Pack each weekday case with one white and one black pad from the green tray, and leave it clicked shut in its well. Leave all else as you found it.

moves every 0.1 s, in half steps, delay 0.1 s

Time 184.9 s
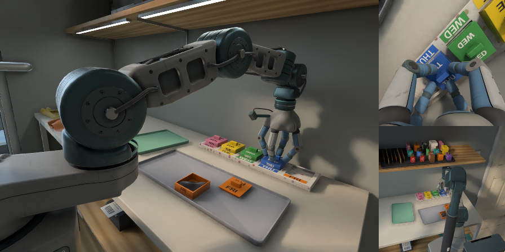C516 R581564400503600503571496570037t500472657i533500657m500528657r466500657e520489357

Rr505500500
hold
hold
R490490492
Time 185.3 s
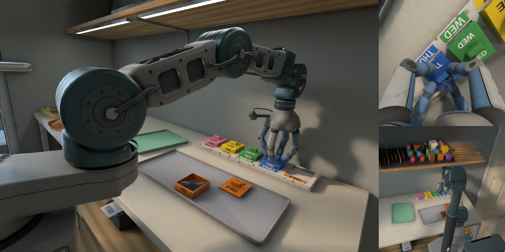C516 R581564400503600503571496570038t500472657i529500658m500528658r471500657e520489357

R473470479r501500500
R453460457500498500500
R429470435e457402433
R414484422497496503500
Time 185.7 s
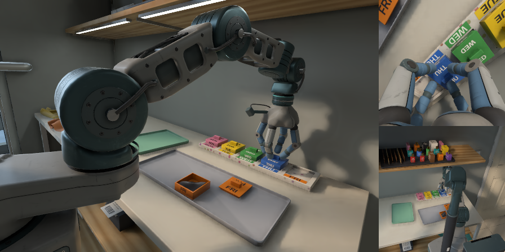C516 R571558392503600503571496571038t500472657i529500658m500528658r472500657e514473349

R408492415
R406500421497496503500
R408506422496496505500
R419510427
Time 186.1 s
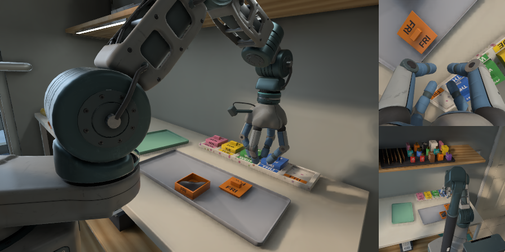C516 R552557375502600501569498573038t500472657i529500658m500528658r472500657e501458334

R433514440499498504500
R456514460497498503500
R481508481
hold
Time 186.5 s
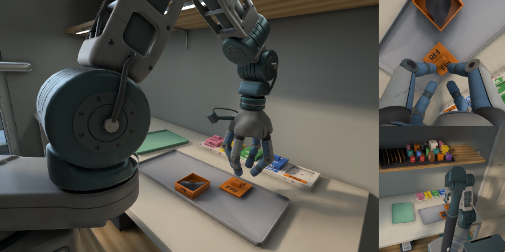C516 R542560366501600500568499573038t500472657i529500658m500528658r472500657e496454328

hold
hold
R493512502
R487526502
